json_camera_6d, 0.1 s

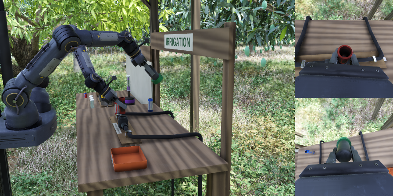R 19 -138 1499, 61 68 40, 18 37 -91, 42. L -128 45 1601, 75 62 21, 10 20 -97, 31. Base. Camera 515, -3 -98 -21
{"right": {"position": [0.019, -0.138, 1.499], "rotation": [0.770, -0.630, -0.102, 0.182, 0.370, -0.911], "gripper": 0.042}, "left": {"position": [-0.128, 0.045, 1.601], "rotation": [0.649, -0.756, -0.089, 0.102, 0.202, -0.974], "gripper": 0.031}, "base": [0.000, 0.000, 0.000]}

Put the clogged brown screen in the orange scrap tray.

{"right": {"position": [0.019, -0.138, 1.499], "rotation": [0.769, -0.630, -0.103, 0.182, 0.371, -0.911], "gripper": 0.036}, "left": {"position": [-0.125, 0.028, 1.565], "rotation": [0.658, -0.743, -0.123, 0.058, 0.214, -0.975], "gripper": 0.027}, "base": [0.000, 0.000, 0.000]}
